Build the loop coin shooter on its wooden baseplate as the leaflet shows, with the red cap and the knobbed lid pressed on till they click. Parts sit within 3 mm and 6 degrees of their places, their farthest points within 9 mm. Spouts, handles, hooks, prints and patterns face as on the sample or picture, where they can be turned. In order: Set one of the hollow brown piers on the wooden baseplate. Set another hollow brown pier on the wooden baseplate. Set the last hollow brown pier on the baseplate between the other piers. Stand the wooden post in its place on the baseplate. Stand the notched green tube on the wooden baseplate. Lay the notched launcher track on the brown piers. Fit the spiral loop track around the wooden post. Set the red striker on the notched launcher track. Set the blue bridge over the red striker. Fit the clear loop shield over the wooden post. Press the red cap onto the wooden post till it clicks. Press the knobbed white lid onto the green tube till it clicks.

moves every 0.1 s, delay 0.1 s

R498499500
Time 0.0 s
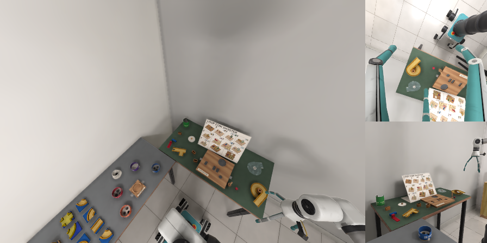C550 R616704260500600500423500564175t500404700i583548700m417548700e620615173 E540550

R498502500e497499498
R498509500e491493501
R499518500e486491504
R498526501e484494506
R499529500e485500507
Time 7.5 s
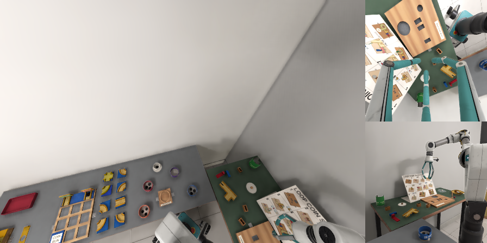C550 R617704241498600506427494568036t500476699i521512699m479512699e601608151 E540550

R496511482503499503500e501539469
R493513486503498504500e503543472
R490516489503497504500e505546476
R487517494503495505500e507548480
R485518498503493504500e508547485
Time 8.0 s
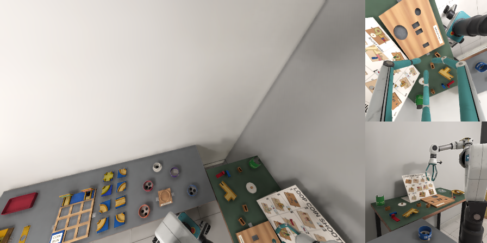C550 R614710234492599511426486566036t500476699i521512699m479512699e603626140 E540550

R484518503503491504500e511548491
R482518507503489503500e512546496
R481517511502488503500e515544502
R481515513502487502500e515540507
R481513515501486501500e517535513
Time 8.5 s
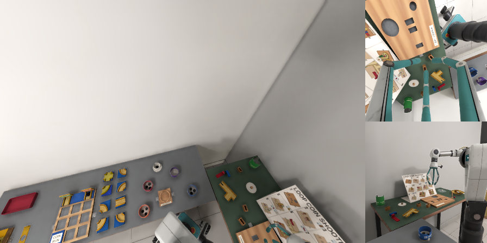C550 R607718237484598514418479554036t500476699i521512699m479512699e609647139 E540550

R481511517501485499500e518531516
R481510518500484498500e519526520
R483508518500484497500
R484506517499484497500
R486504516499484496500
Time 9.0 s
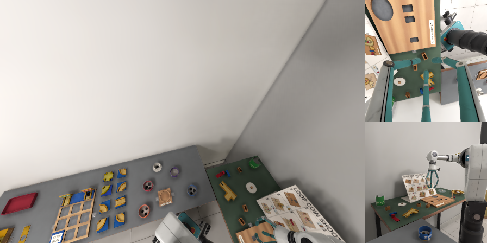C550 R599723244483598511408480533036t500476699i521512699m479512699e618659149 E540550

R489503515499484495500e516510525
R491501514498485494500
R492500512498487493500e513494523
R493499511498488493500e511492521
R495498509498489493500e509490518
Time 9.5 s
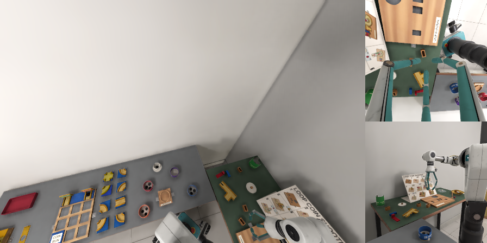C550 R596725250490599505401489511036t500476699i521512699m479512699e625662161 E540550

R497497507498490493500e507493518
R498498506498491494500e506494513
R499498505498493495500e504493511
R499498503498494496500
R499497502499496497500
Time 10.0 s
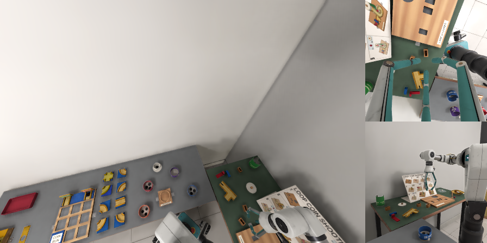C550 R596725252497600501400497499036t500476699i521512699m479512699e629659169 E540550

R498498501
R498498501500499499500
hold
hold
hold
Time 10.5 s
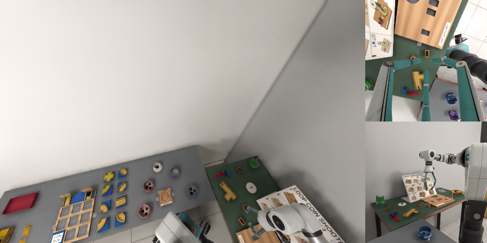C550 R597725253500600500400500496036t500476699i521512699m479512699e629659171 E540550

hold
R498500500
R497511501
R496525501500500499500
R494541502
R493550502
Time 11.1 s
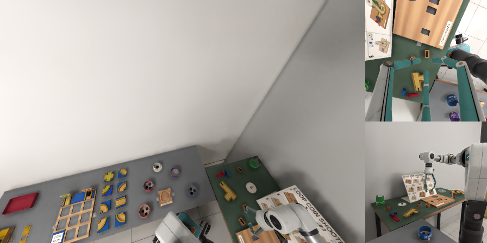C550 R596735253500600500400500496036t500476699i521512699m479512699e630662172 E540550

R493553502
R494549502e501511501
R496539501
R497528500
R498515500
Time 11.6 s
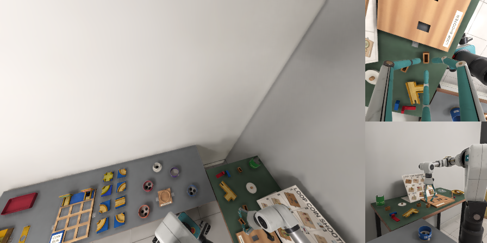C550 R594752253500600500400500496036t500476699i521512699m479512699e630666174 E540550

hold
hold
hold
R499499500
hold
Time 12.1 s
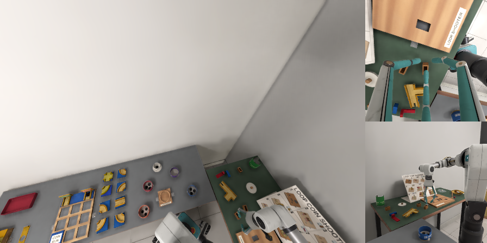C550 R594753253500600500400500496036t500476699i521512699m479512699e630666174 E540550

hold
R497497503
R495496507
R491496514500501500500
R488497519500502500500
R488500520
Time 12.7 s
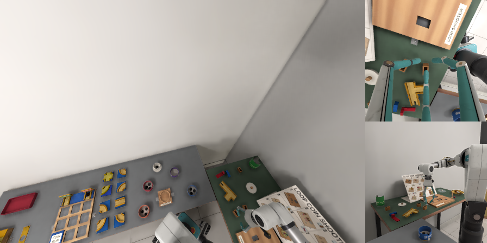C550 R592752257500600500400500497036t500476699i521512699m479512699e631667179 E540550

R489502516500502500500
R493502509
R496501504
hold
hold
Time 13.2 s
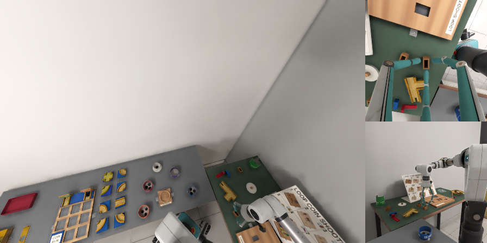C550 R589753261500600500400500498036t500476699i521512699m479512699e633669185 E540550

hold
R496501504
R493504508
R493511510
R494517508
R496518504
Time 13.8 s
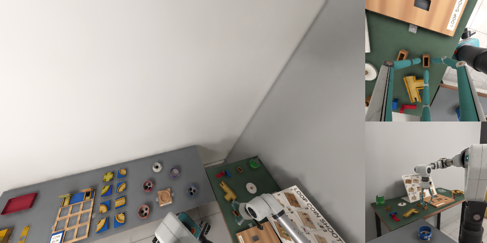C550 R588757264500600500400500499036t500476699i521512699m479512699e633671189 E540550

R497515501
R499509500
hold
R499500500
hold
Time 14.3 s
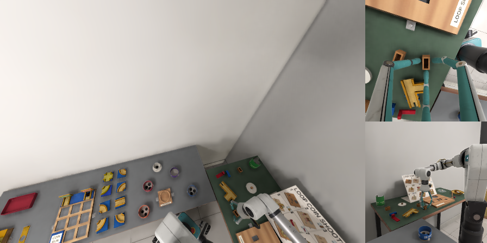C550 R587761264500600500400500498036t500476699i521512699m479512699e633673190 E540550

hold
Rt500504500i496498500m504497500
hold
Rt500504500i496498500m504498500
Rt500504500i496498500m504498500
Rt500504500i496497500m504498500
Rt500501500i500499500m501500500
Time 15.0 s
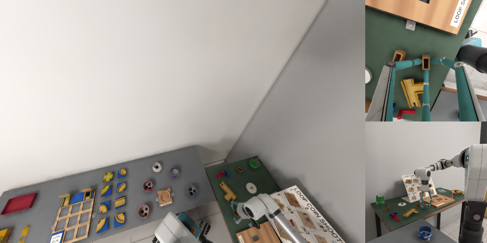C550 R587761264500600500400500498024t500482699i516510700m484509700e633673190 E540550

Rt500503499i495497498m505497498
Rt500506498i491495497m508495497
hold
Rt500507498i491495497m508495497
R499496500m509496497
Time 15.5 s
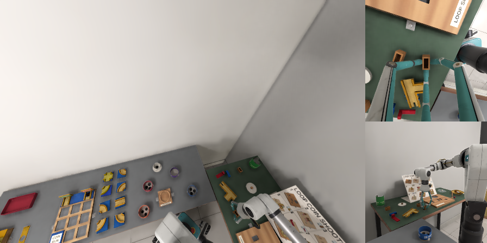C550 R587761264500600500400500498021t500483699i514509699m486508699e633673190 E540550

R499490499t500507498
R501485496500496500500i491494497m509495497
R504481490500489500500t500507498
R508482485500483500500
R510486482500479499500
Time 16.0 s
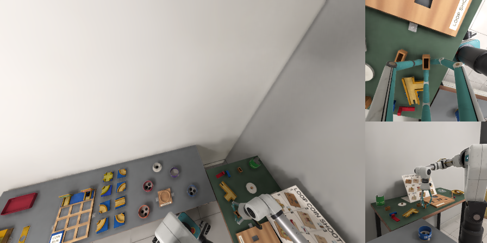C550 R589756262500600500400500491021t500483699i515509699m486508699e633670185 E540550

R511490480500478500500t500508498i490493497
R511493480500477500500m510494497e492489468
R511495480500477500500
R511497480500477499500i489493496
R511498480499477499500
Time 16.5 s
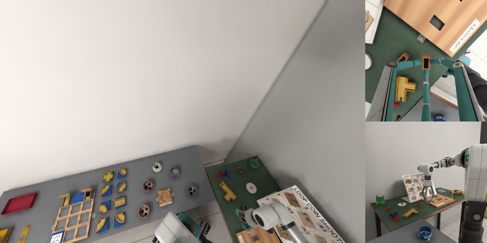C550 R594753254500600501409500458020t500483699i515509699m486508699e630666173 E540550

R511498481499477499500t500509497m510494496
R511498481500477500500i489492495
R511498480500478500500
R511498480500478500500
R511498480500477500500
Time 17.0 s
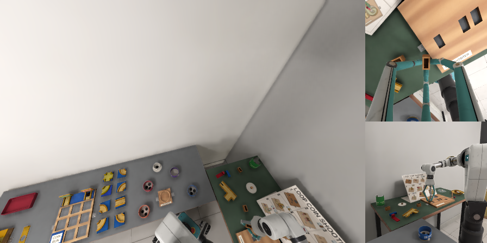C550 R600753245500600500428501430020t500484699i515509699m486508699e625664161 E540550

R511499481500477500500
R511499480500477500500
R511499480500477499500
R511499480500477499500
R510500482500480499500
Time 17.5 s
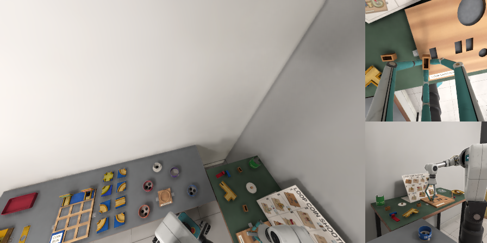C550 R605753237500600501456501410020t500483699i515509699m486508699e619662150 E540550

R508503486500484500500
R505503491500490500500
hold
R499500499500498500500
hold
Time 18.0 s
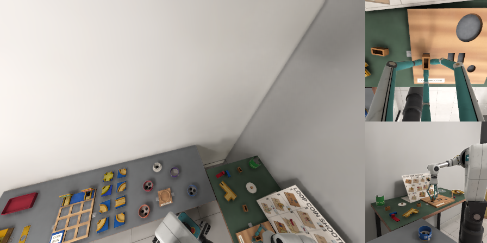C550 R608754232500600501474501403020t500483699i515509699m486508699e616661146 E540550

hold
R499499500
hold
R499501500
R498504500499500499500
R498506500
R498507500
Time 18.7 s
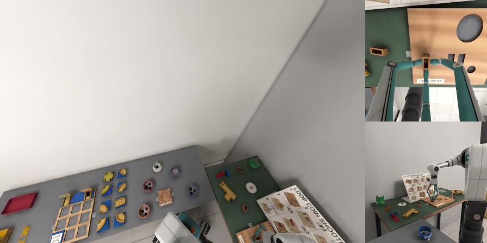C550 R608755232500600500474500403020t500483699i515509699m486508699e616661147 E540550

R498508500
R498508500
R498507500
R499506500
R499505500
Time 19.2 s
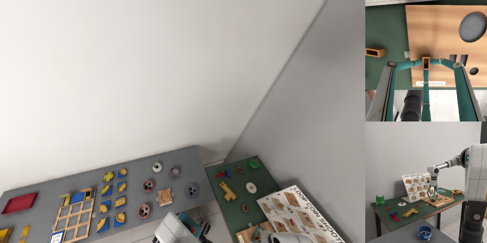C550 R608759232501600500474500403020t500484699i514509699m486508699e617662148 E540550

R499504500
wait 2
Rt500506499i492493498m507495498
Rt500502499i497498499m503498499
Rt500499500i501500500m499500500
Rt500499500i501501500m499501500
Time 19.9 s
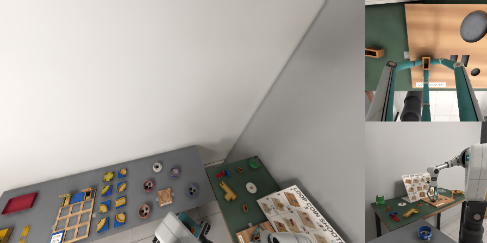C550 R608760232501600500474500403022t500483698i515509699m486508699e617662148 E540550

Rt500498500i502501500m498501500
Rt500498500i502501500m498501500
Rt500496500i503502500m497502500
Ri502501500
Rt500497500i502501500m497502500
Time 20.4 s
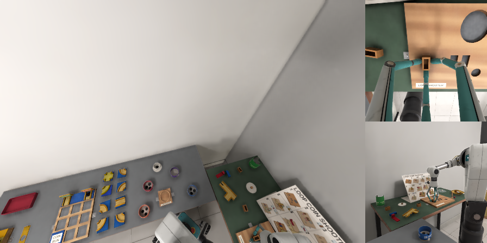C550 R608760232501600500474500403030t500478699i519511699m482510699e617662148 E540550

Ri502501500m497502500
R499497500t500498501m498501501
R499490500
R498482501m499500501
R498477507500498500500
